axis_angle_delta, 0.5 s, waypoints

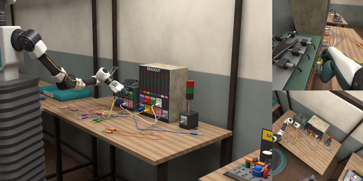R 519 -531 945, 45 -29 -84, -53 -85 0, 0, tips 13 37 104, 18 58 108, 6 45 63, -10 43 56, -22 42 51. Base. Camera -1393 -1388 1435, 91 37 -21, 38 -93 0

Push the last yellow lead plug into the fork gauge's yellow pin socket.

position: -0.1 -0.1 0.1; rotation: 0.13 -0.45 0.88 0.4; gripper: 1.4; thumb: 0.6 -1.1 0.2; index: -0.1 0.9 -0.1; middle: 0.0 -0.2 1.0; ring: 0.0 -0.2 0.6; little: 0.0 -0.2 0.6
base: 0.1 0.0 0.1
